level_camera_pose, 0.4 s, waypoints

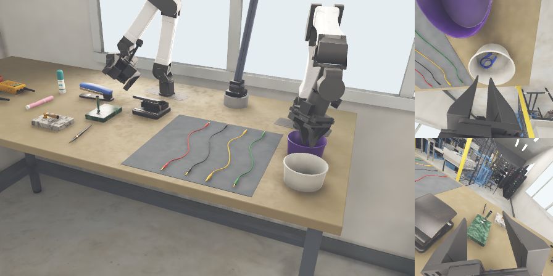R -310 453 1404, -14 13 -98, -77 -64 3, 75. L 291 480 921, -28 96 -11, 63 9 -77, 23. Camera 1433, 1 46 89, 100 -3 0
R423613601486513402423436503075 L573620480472596489563509423023

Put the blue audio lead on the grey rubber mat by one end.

L571622475478595480547492412023
